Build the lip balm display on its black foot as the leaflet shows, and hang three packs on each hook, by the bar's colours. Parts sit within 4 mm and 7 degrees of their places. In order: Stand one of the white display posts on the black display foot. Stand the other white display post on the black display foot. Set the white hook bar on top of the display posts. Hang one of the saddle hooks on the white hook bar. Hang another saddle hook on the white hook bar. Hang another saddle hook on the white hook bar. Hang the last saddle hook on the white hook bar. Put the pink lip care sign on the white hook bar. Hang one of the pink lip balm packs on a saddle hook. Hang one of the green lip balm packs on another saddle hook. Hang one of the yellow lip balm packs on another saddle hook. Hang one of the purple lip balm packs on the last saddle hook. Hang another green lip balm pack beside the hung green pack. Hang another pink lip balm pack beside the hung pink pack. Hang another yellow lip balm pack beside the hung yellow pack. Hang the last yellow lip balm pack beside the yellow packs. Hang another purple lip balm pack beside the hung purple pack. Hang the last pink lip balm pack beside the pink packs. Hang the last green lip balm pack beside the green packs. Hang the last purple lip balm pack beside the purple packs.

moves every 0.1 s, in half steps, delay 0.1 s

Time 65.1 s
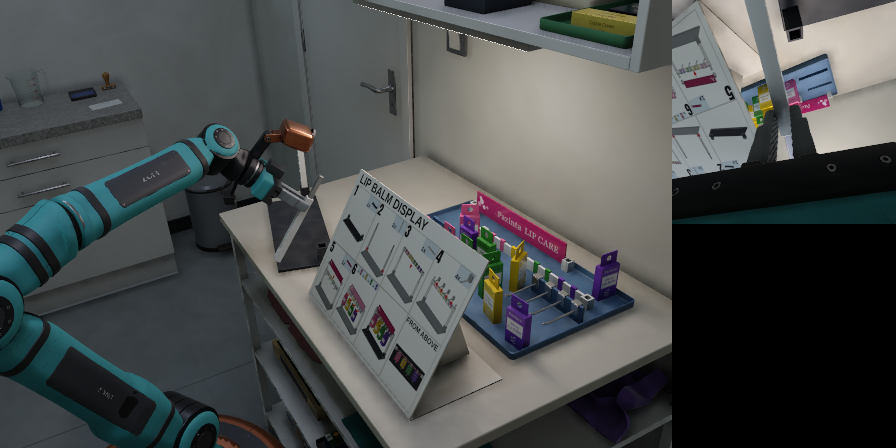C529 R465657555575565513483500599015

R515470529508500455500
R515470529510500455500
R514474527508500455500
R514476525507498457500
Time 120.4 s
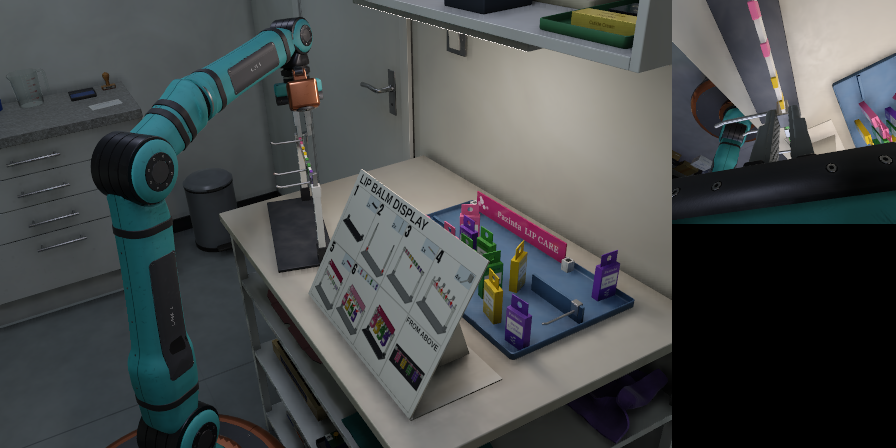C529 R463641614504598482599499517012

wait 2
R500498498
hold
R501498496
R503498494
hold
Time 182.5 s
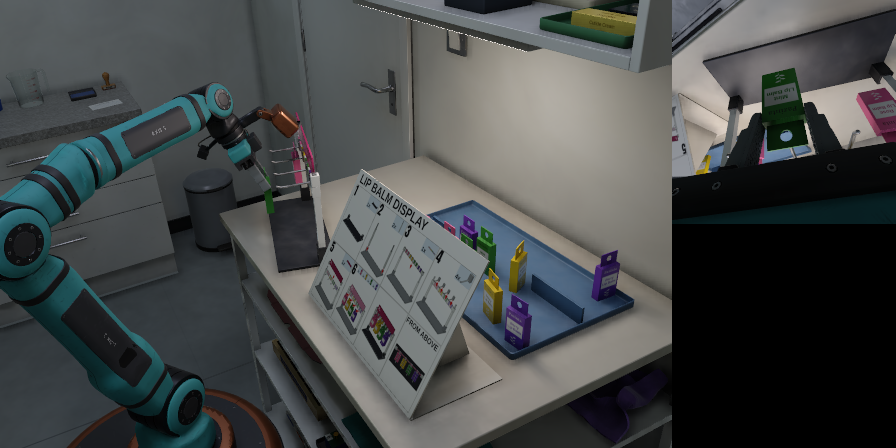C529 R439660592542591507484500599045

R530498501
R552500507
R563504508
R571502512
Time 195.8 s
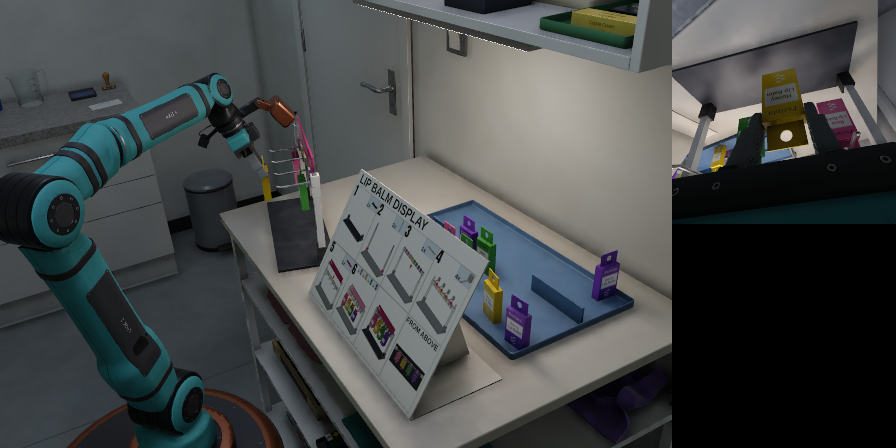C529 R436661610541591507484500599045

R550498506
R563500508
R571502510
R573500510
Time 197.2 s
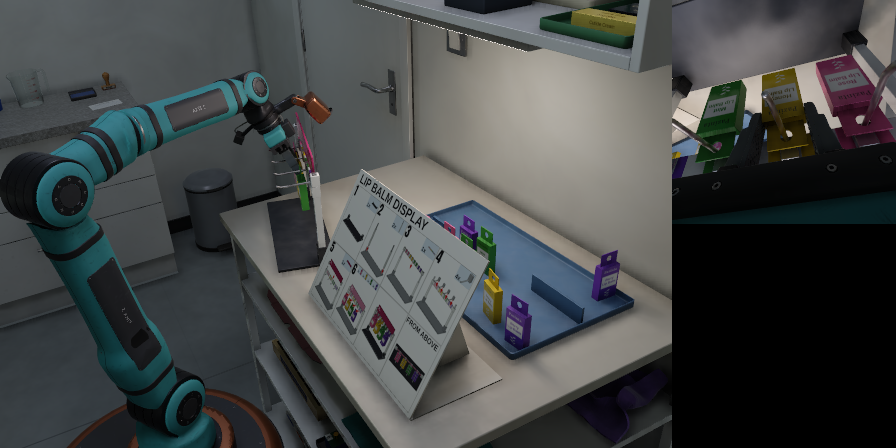C529 R457661613542591507484500599045

R499498496
hold
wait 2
R498498498500500500508
hold
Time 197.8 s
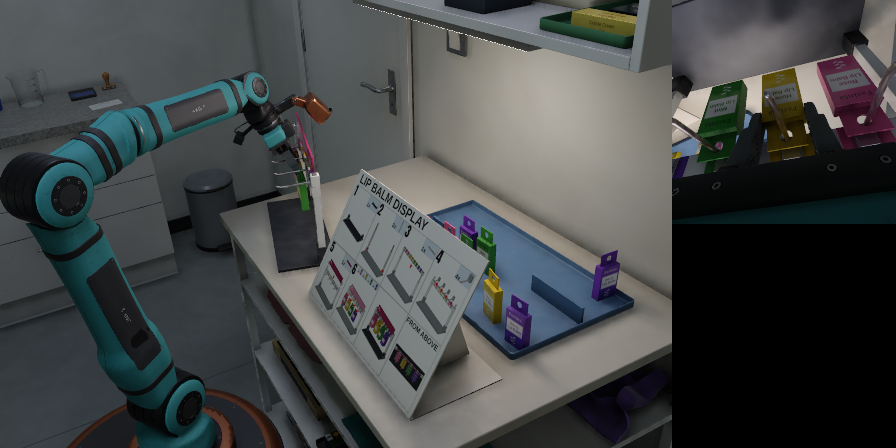C529 R457661613542591507484500599045

hold
hold
hold
hold
R478498496
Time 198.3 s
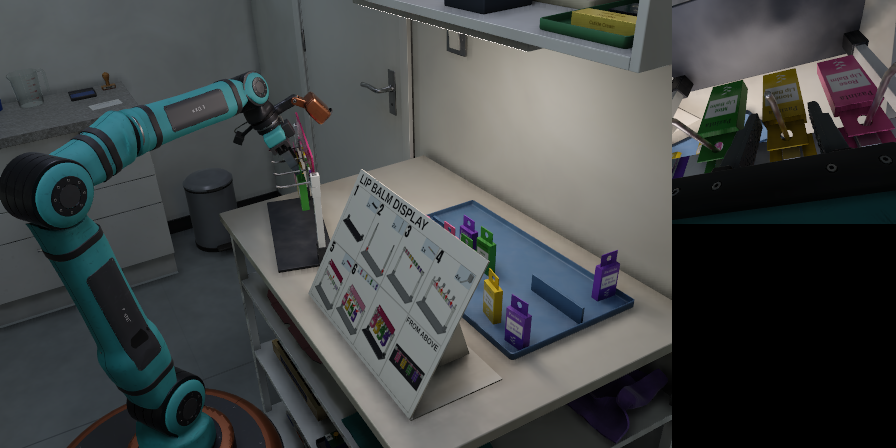C529 R457661613542591507484500599053

R457496491
R442482484502498502500
R443462476
R465430468503494507500
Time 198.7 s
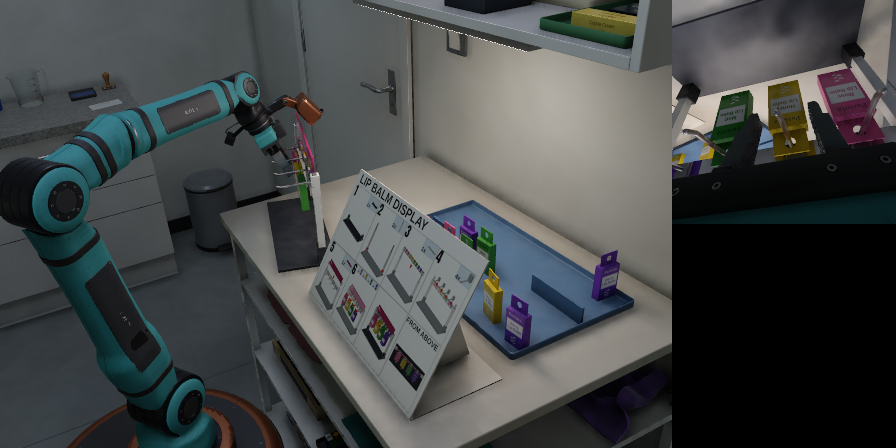C529 R451660612542591507483500599053

R486402461505492509500
R512380455506490511500
R531374453506488511500
R555384450504486509500
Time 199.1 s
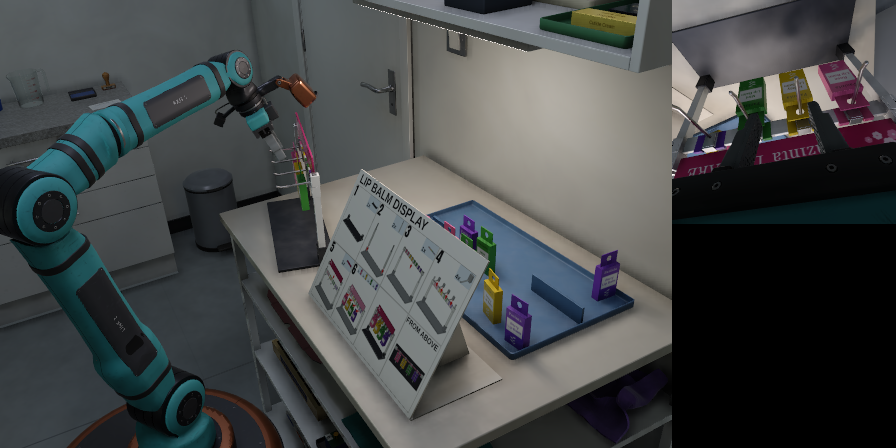C529 R449644605537592511479496598053

R577400448500484508500
R600428446499484504500
R616454447497482503500
R624482443498484499500
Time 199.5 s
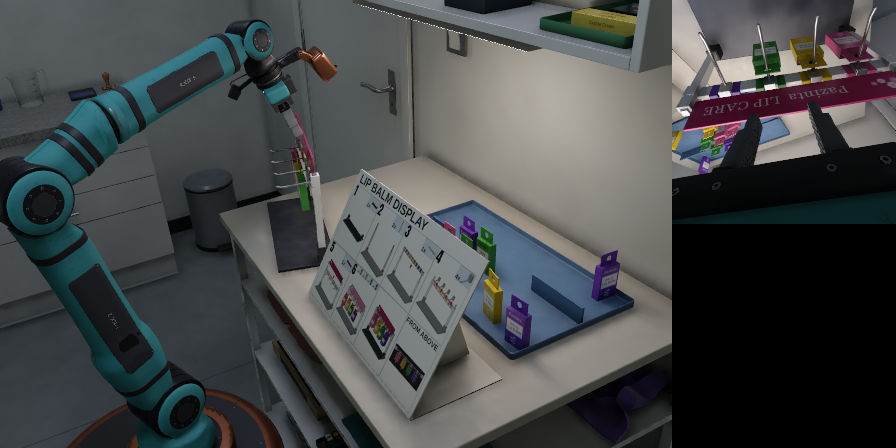C529 R462629597531594515470494595053

R628504443496486499500
R625524441497488497500
R623538440496490499500
R622548439
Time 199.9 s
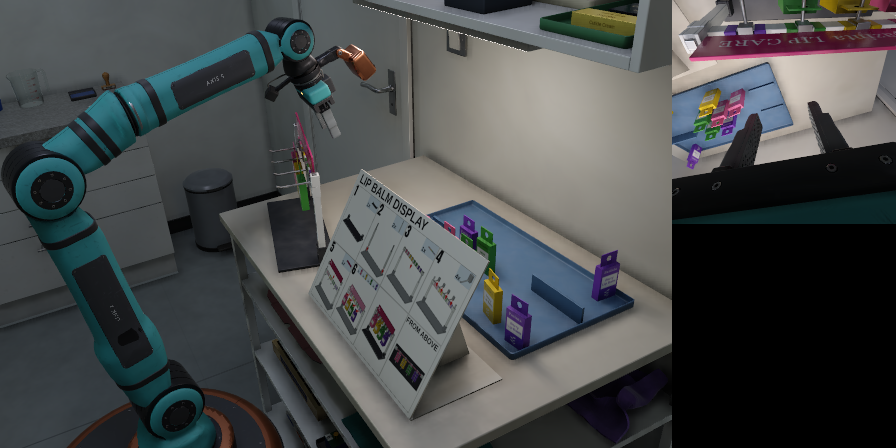C529 R484630588529594516462496592053

R619554439497496497500
R618560440497496497500
R614564439
R615564440497498497500
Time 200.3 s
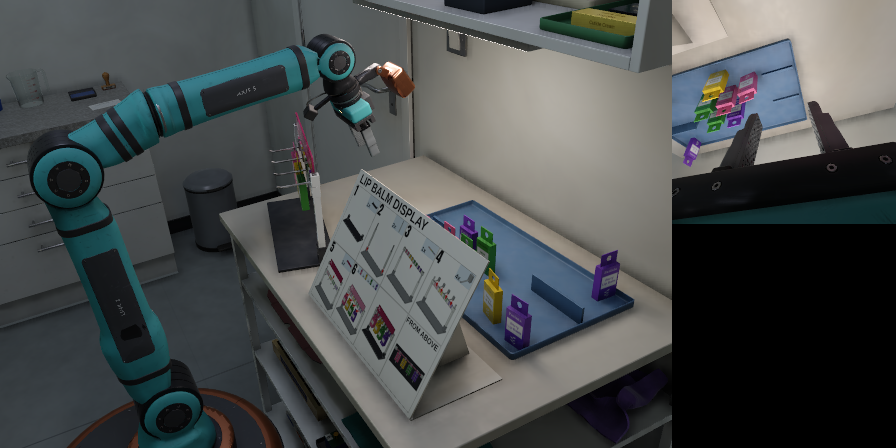C529 R504639578529594516459497591053

R613566439497498497500
R611564441
R610564443499498497500
R608564444499498497500
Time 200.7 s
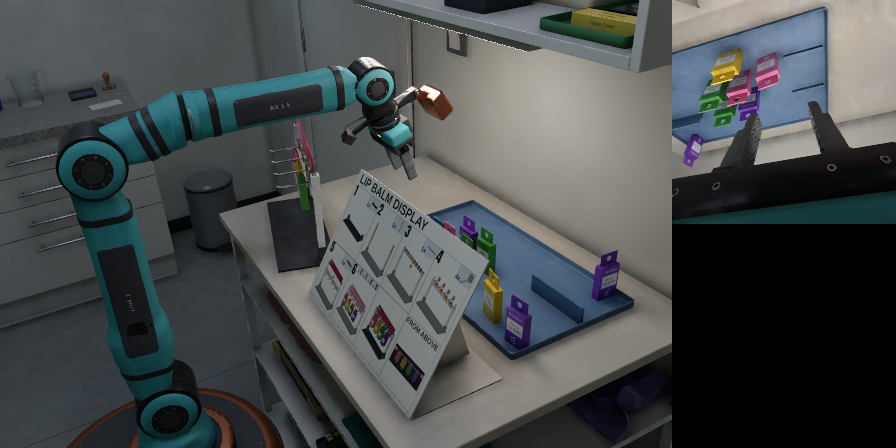C529 R523650568530594516458498591053

R603564449499496497500
R596566452497498496500
R589566459497498496497
R570562470498498499497
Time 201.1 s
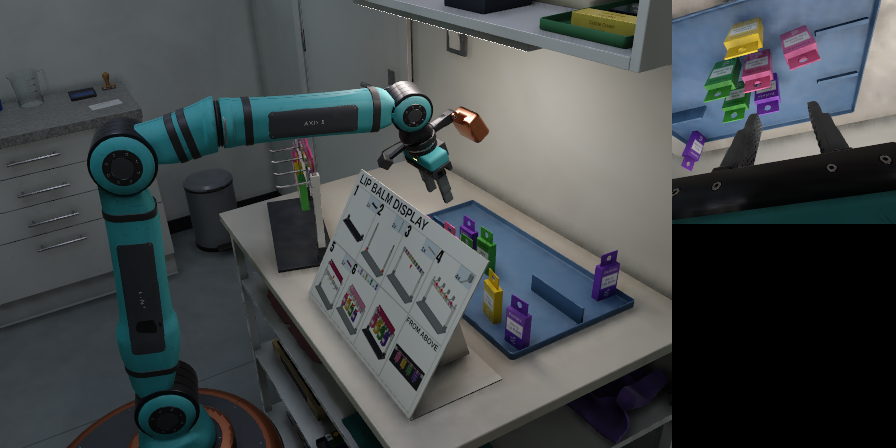C529 R541661559531594516456499590052

R552554481498498499500
R529534492
R511516496
hold
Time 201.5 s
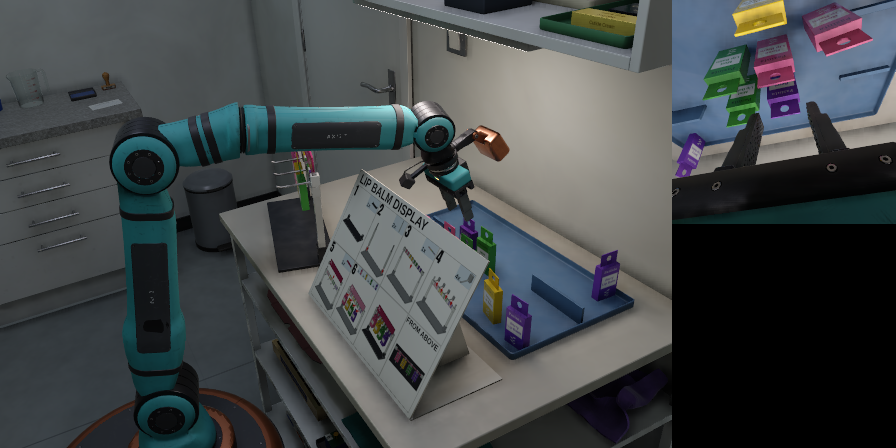C529 R550670556530594515455500589050

hold
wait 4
R496496503
hold
hold
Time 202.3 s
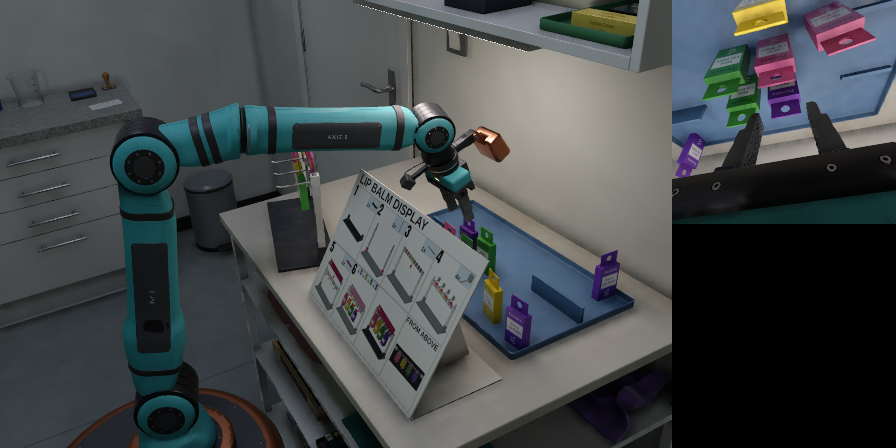C529 R550670556531594515455500589050

hold
hold
R501512503500502500500
R506528505
R513548506
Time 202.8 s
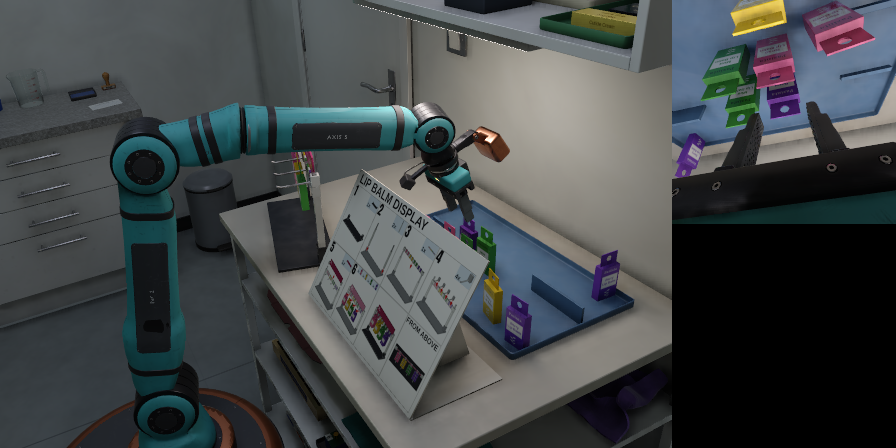C529 R550671556531594515456500590050

R516554508501502498500
R516552508
R512544508
R506528505
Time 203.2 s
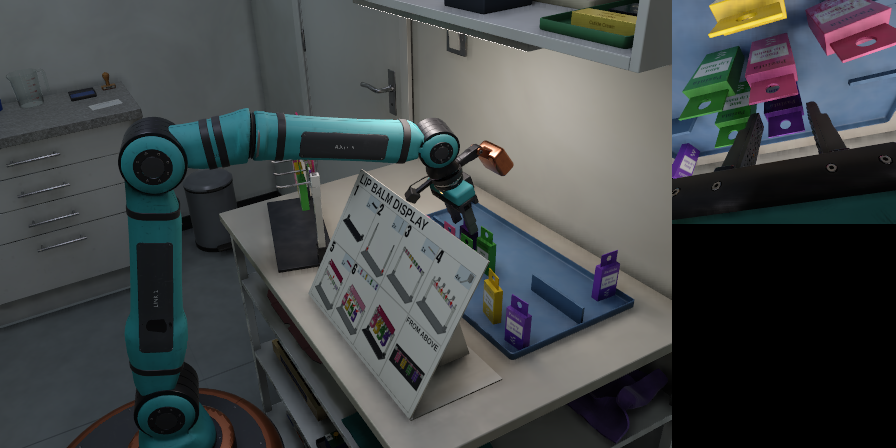C529 R553680558531594515457500590050

hold
hold
hold
R498496499500500500494
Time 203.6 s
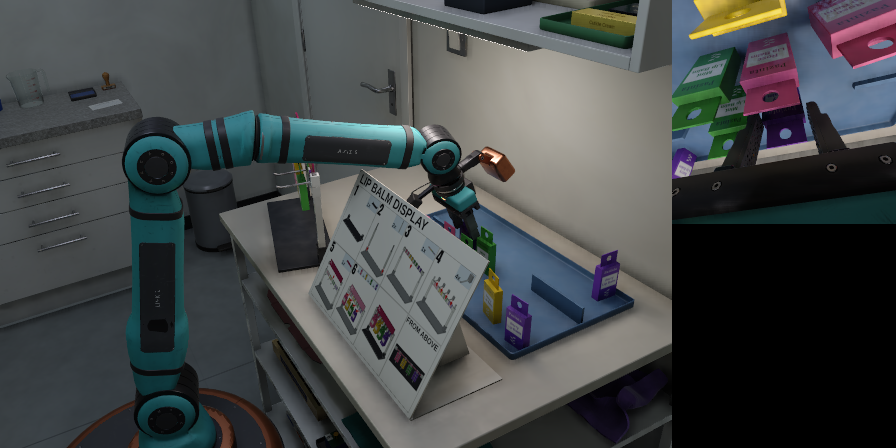C529 R554683558531594515457500590050

hold
hold
R497498501
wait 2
R497474501
R497448501
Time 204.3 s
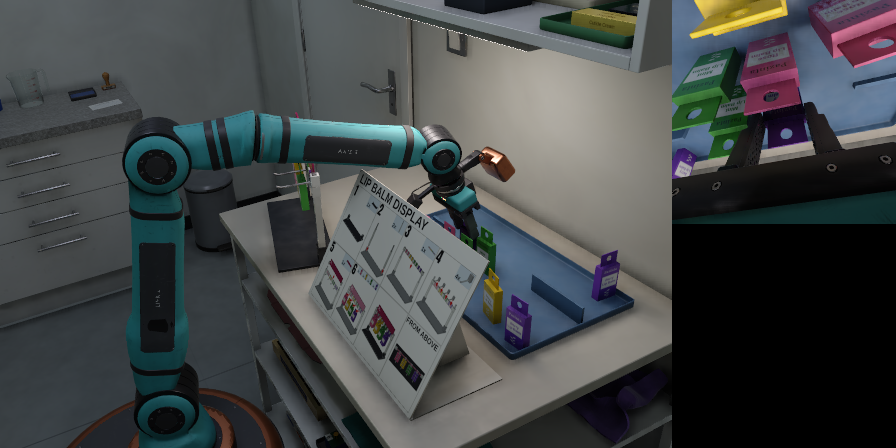C529 R554683558531594515457500590045

R496414500
R493392501
R476384504
R454382507500502500500
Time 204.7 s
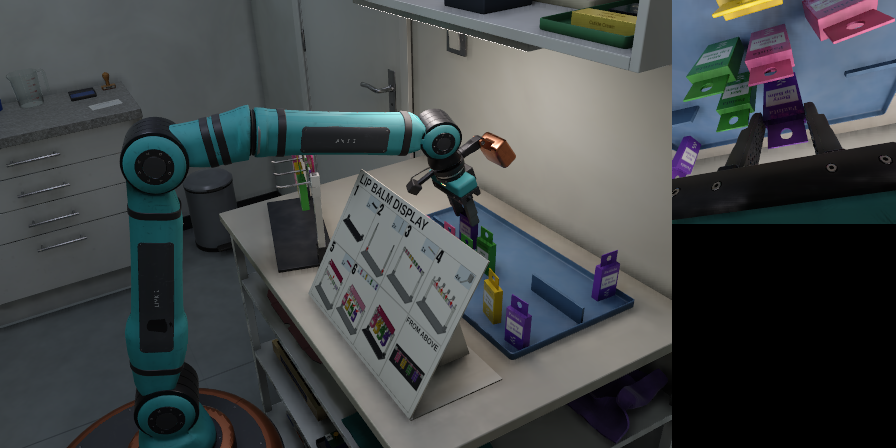C529 R553672558531594515457500590045

R432388512500504500500
R416390513500506500500
R405396515500506500500
R398398515500506500500
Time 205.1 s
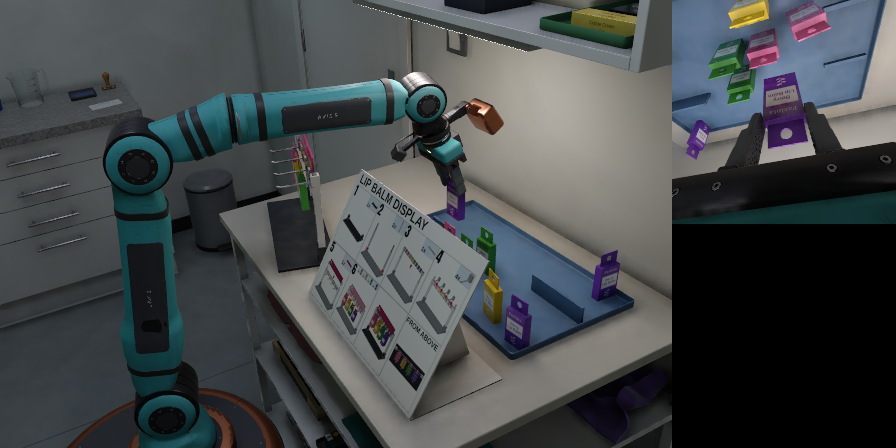C529 R544653559532594514458500591045

R392402517500506500500
R387402518500506500500
R384406518500506500500
R382408518500506500500
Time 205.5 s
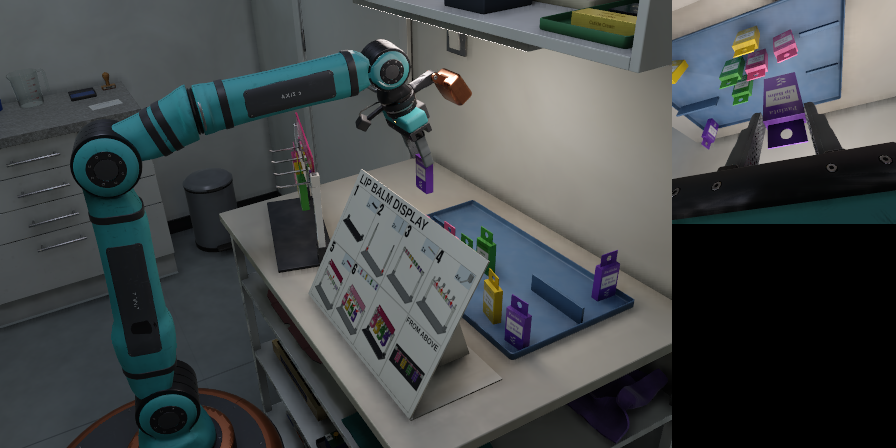C529 R527637562532594513462500592045

R379416516499508502500
R374422515499508502500
R368432514499508502500
R363440514500508500500
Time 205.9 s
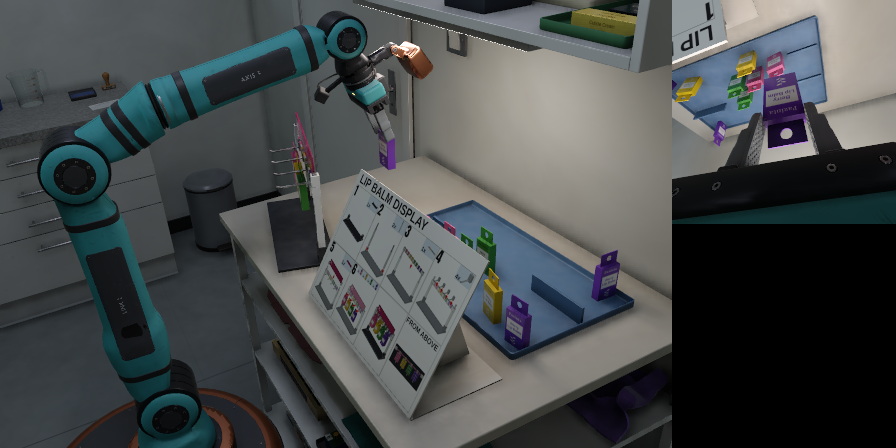C529 R507622565533594511466501594045

R358452512500508500500
R355462510500508500500
R354474509500508500500
R353484509502508501500
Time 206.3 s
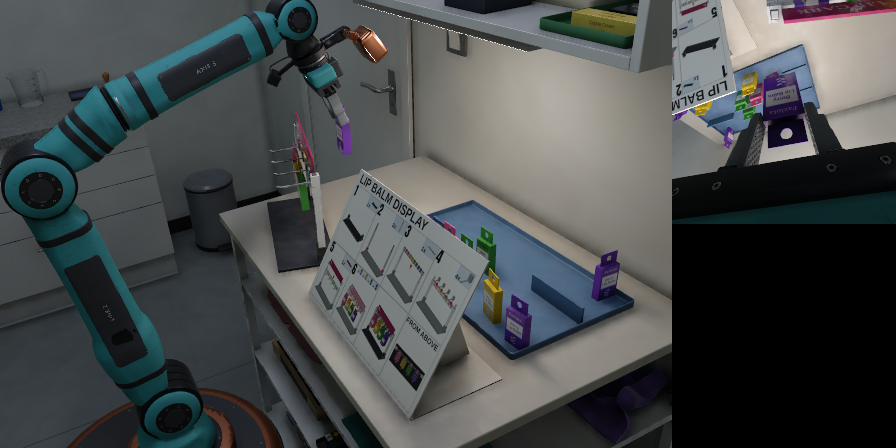C529 R484614567533594509470501595045

R353498508502508501500
R355512506501508502500
R361536508499508502500
R371560510500508502500
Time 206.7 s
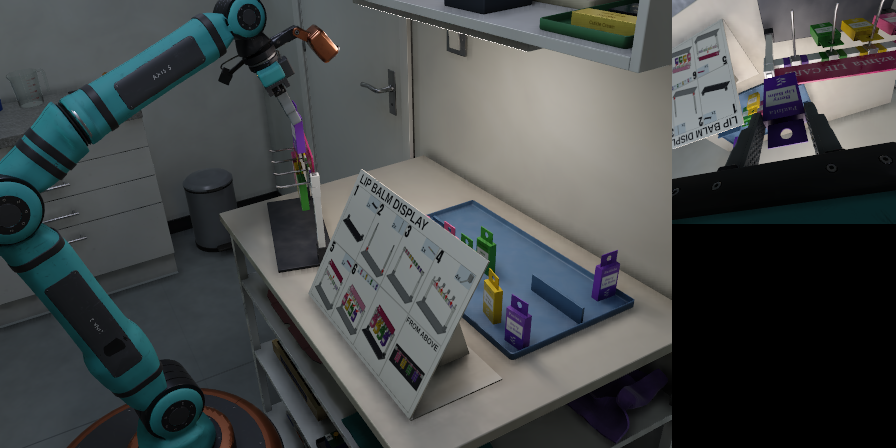C529 R460613569534594508475501597045

R398590512502508500500
R429614514502508500500
R462632514502508500500
R483638515
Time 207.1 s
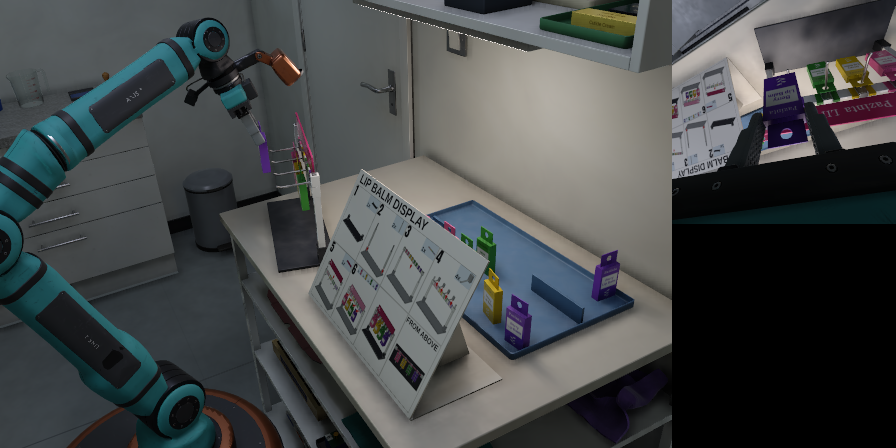C529 R441626571535594507480500598045

R496634511502504502500
R502624511
R507604507500502500500
R507580505500502500500
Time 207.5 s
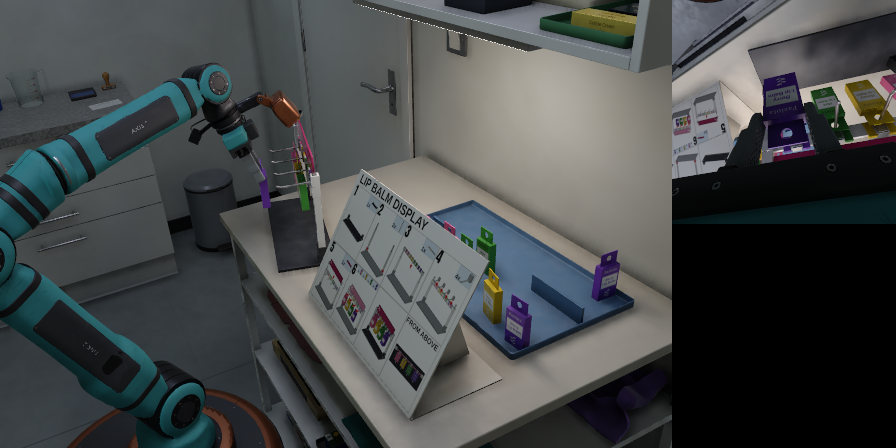C529 R440648573534594506483500599045

R506548503
hold
hold
hold
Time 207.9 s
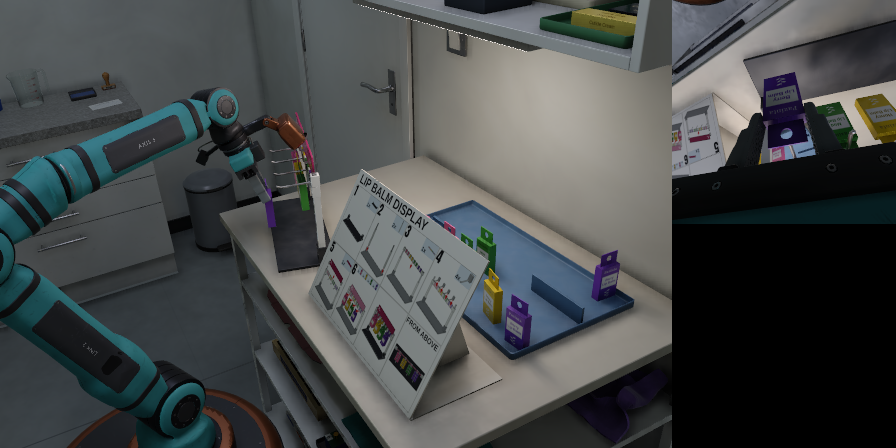C529 R441659574534594506484500599045

hold
hold
R500500500
R500500498
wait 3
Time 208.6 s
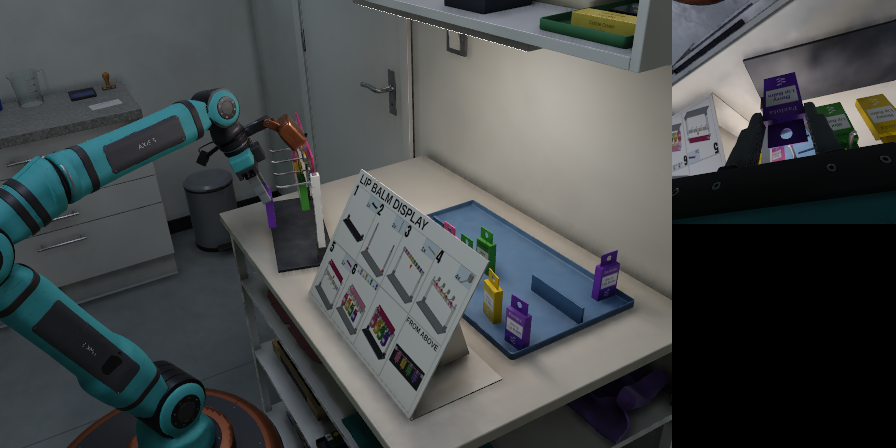C529 R441659573534594506484500599045

R516498503
R534498506
R553500509
R565504511
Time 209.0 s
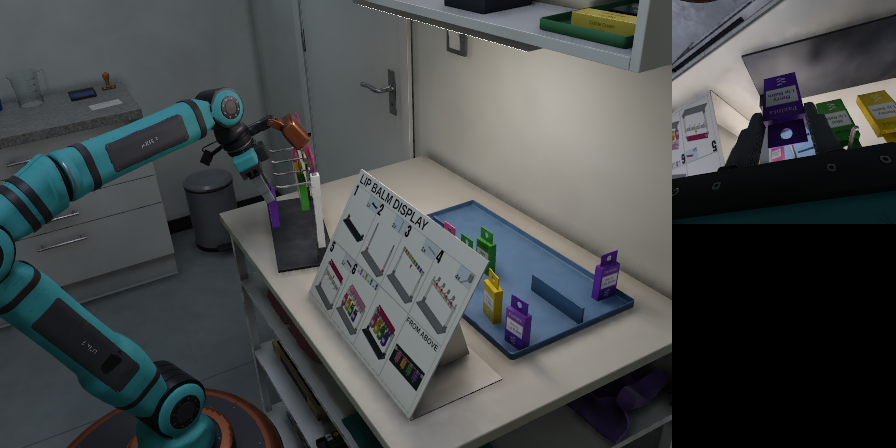C529 R444659574534594506484500599045

R571504512
R573502512
R569500511
R558500508
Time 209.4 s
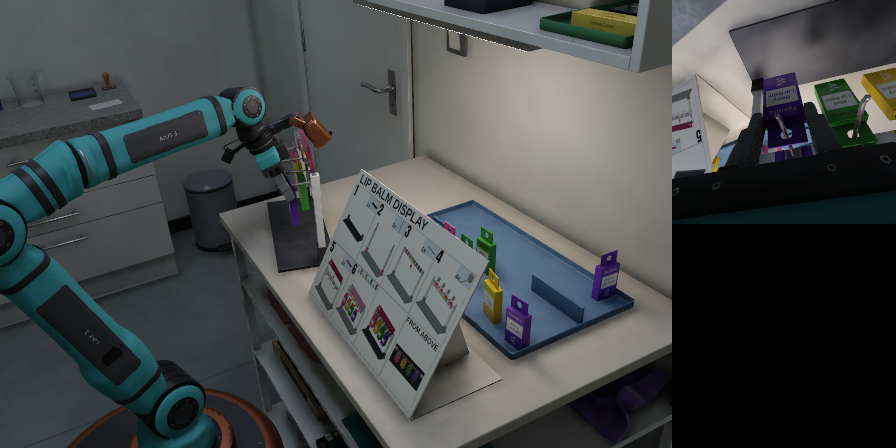C529 R456660576534594506484500599045

R538502504
hold
hold
hold
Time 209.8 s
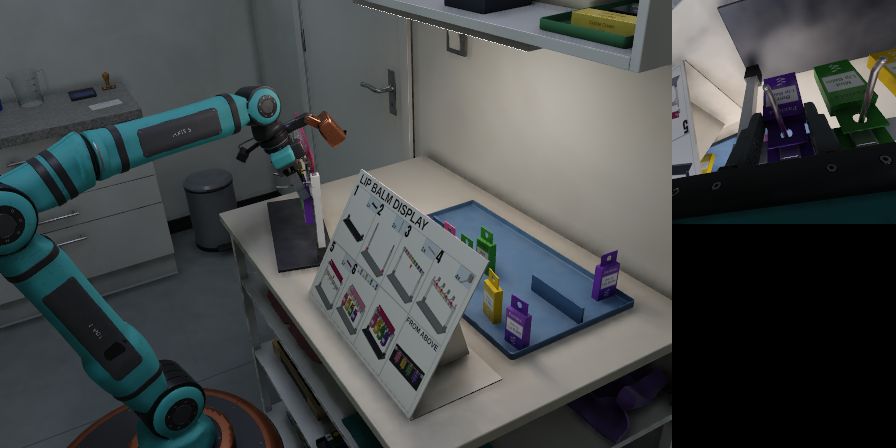C529 R463661577534594506484500599045

hold
hold
R498498500500500500508
hold
hold
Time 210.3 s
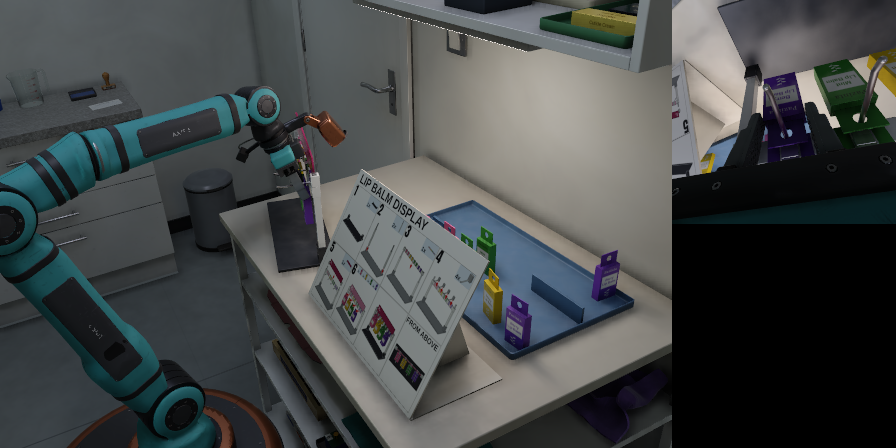C529 R463661577534594506484500599053

hold
hold
hold
R479498494
R463496492
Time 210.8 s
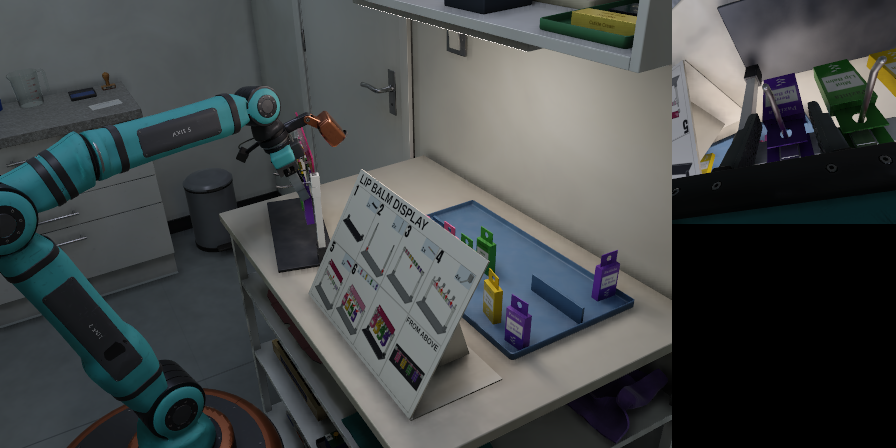C529 R463661577534594506484500599053

R455484489
R466468486500498500500
R487434482500496500500
R502404476502492500500
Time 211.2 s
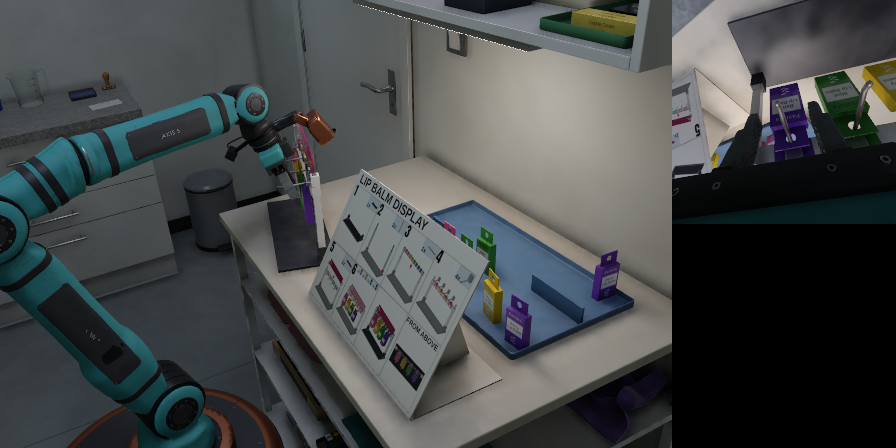C529 R456658575534594506483500599053

R517378473502490500500
R528372471502490500500
R548380465500490500500
R570396460502490500500
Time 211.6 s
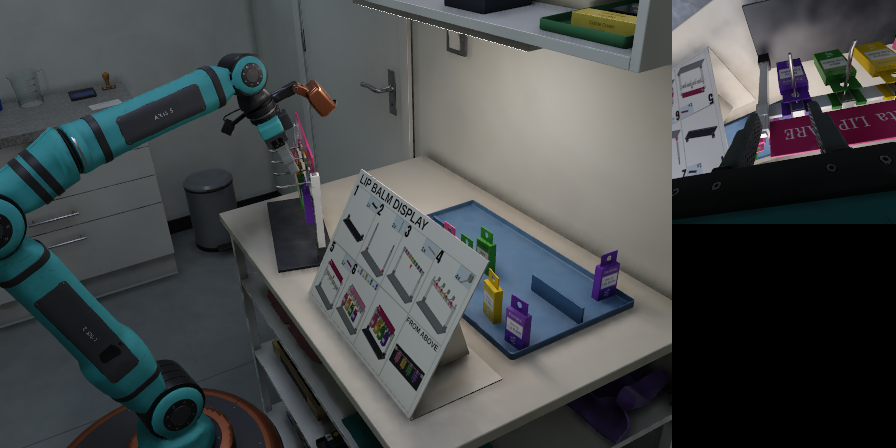C529 R459638571533594509478499598053

R597426453502490500500
R617456451502490500500
R629488452502492501500
R632508452502492501500
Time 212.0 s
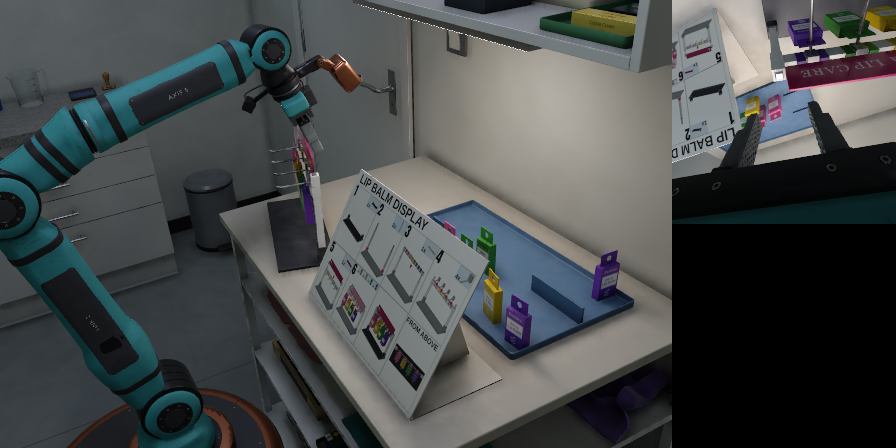C529 R475627564532594512472497596053

R633522454502492501500
R631528455503492499500
R630534456501494498500
R629538457501494498500
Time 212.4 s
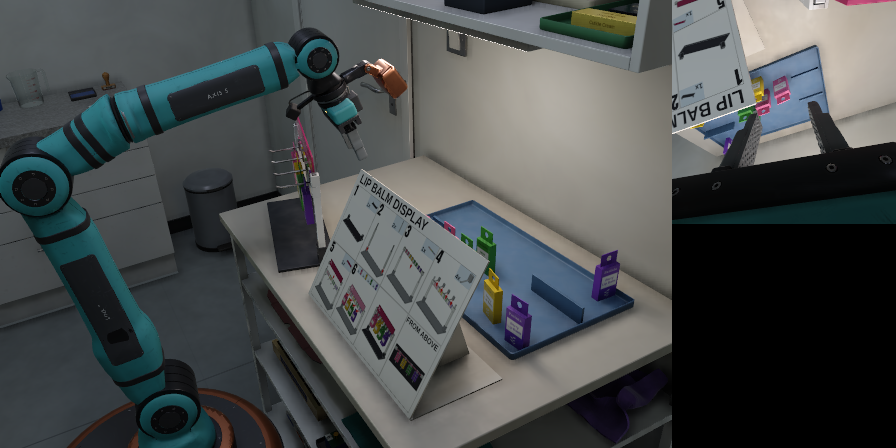C529 R498630556531594515467496594053

R627544460499494497500
R626548458499492497500
R624552459496492499500
R623554459496492499500
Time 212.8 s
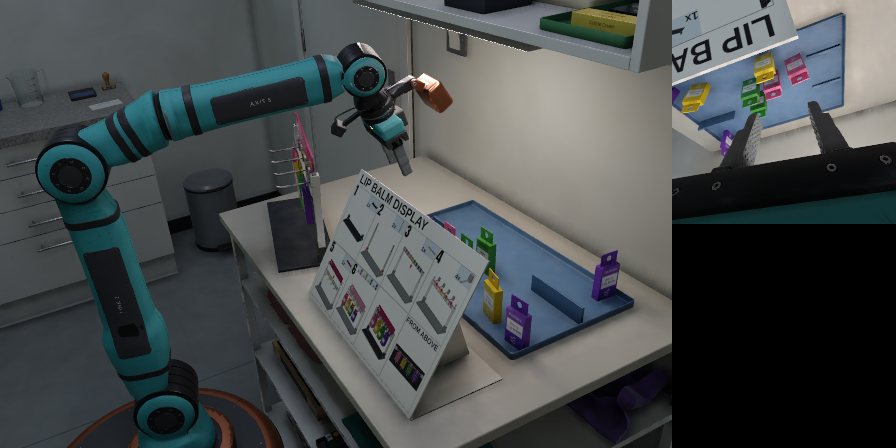C529 R519638549531594516463496593053

R616560463496492499500
R611566466497492497500
R601572473497494497500
R592580480497496497500
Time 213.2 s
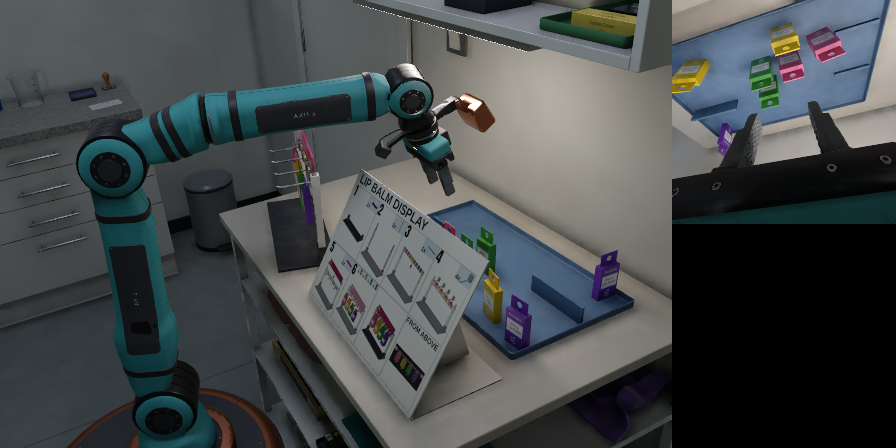C529 R540648543530594516459498591053

R577584489496496498500
R564586494
R547578500
R531566504
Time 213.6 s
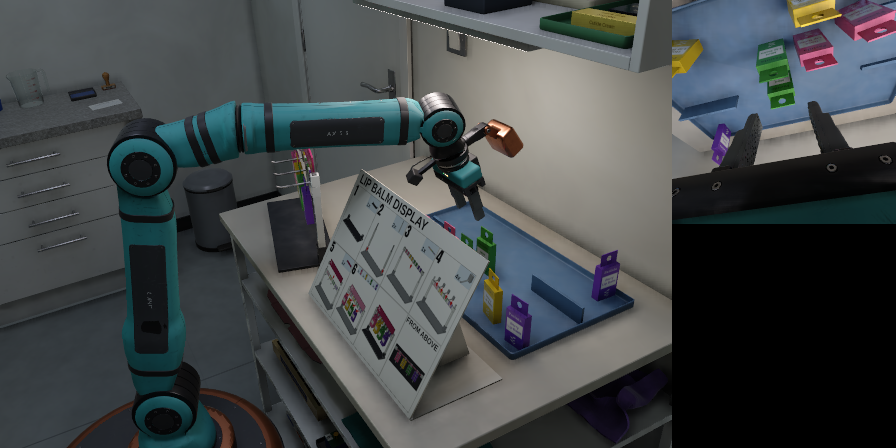C529 R553663541530594515457500590053

R516540503499500497500
hold
hold
hold
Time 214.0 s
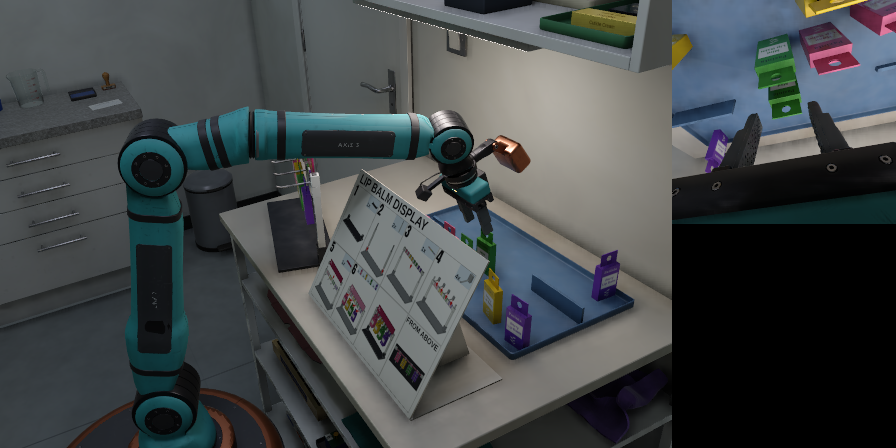C529 R557670542531594514457500590053

hold
hold
hold
R496496503
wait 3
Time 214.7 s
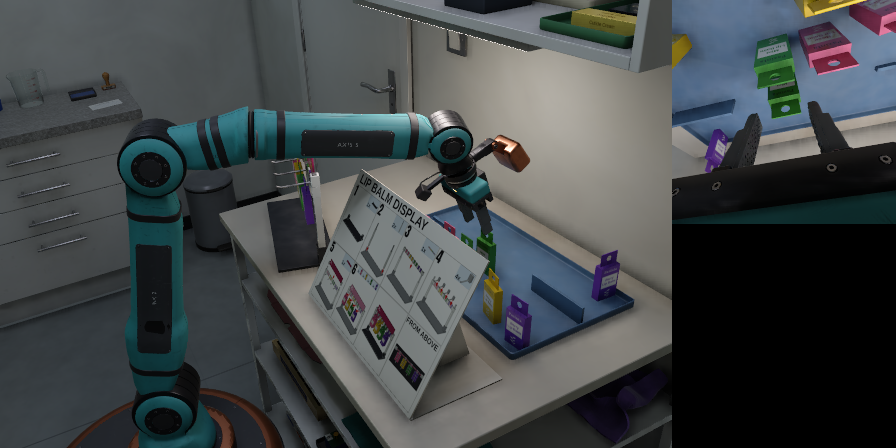C529 R556670542531594514457501590053

hold
R502512501
R507528503500498500500
R513548506
R515554510
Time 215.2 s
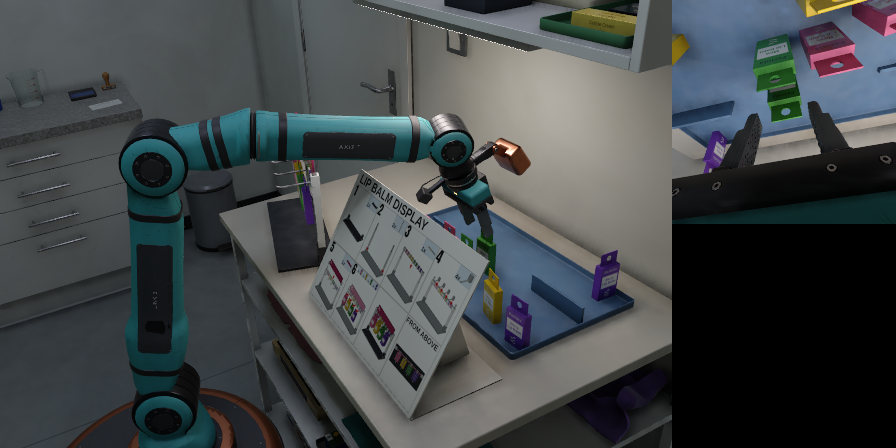C529 R557673542531594515456500590053

R515552510
R512544508
R506528505
R501512503
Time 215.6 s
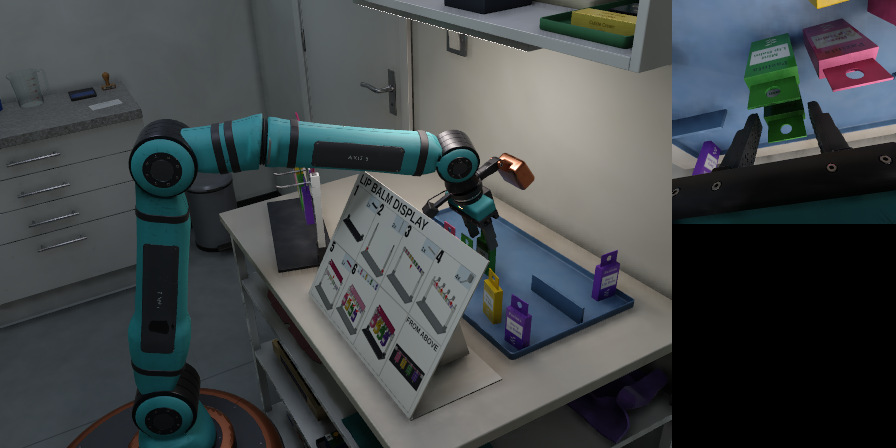C529 R560682543531594515456500590053

hold
hold
R498496499500500500490
hold
hold
